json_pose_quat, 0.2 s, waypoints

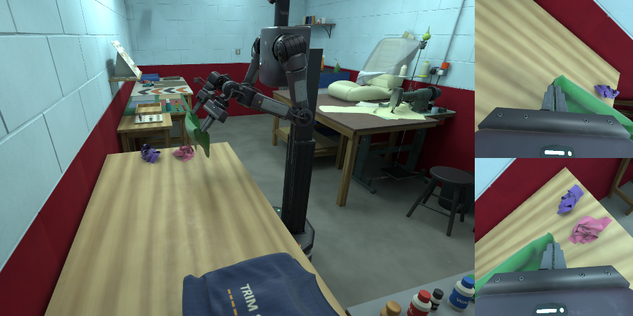R 504 -28 1091, 61 8 -79, -29 -90 -32, 2. L 470 263 1090, 61 8 -79, 49 -82 29, 2. Base. Camera 514 1374 1463, -16 -89 -42, -98 17 0
{"right": {"position": [0.504, -0.028, 1.091], "rotation": [0.109, -0.926, 0.193, -0.307], "gripper": 0.002}, "left": {"position": [0.470, 0.263, 1.090], "rotation": [0.059, 0.899, 0.295, 0.317], "gripper": 0.002}, "base": [0.000, 0.000, 0.000]}

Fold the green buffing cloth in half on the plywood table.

{"right": {"position": [0.503, -0.027, 1.090], "rotation": [0.109, -0.926, 0.192, -0.307], "gripper": 0.000}, "left": {"position": [0.469, 0.264, 1.089], "rotation": [0.060, 0.899, 0.295, 0.318], "gripper": 0.000}, "base": [-0.004, 0.018, 0.004]}
